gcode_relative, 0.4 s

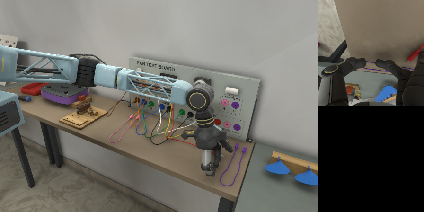R 505 -577 21, -12 -31 -94, 99 -15 -7, 22, tips 0 -24 158, 30 125 156, 0 21 160, -30 125 157. Camera -171 -590 601, 84 29 -45, 34 -94 2

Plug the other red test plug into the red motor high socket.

G91 G1 X-23.0 Y-7.2 Z14.0 A-4.4 B-0.3 C1.8 S22.1
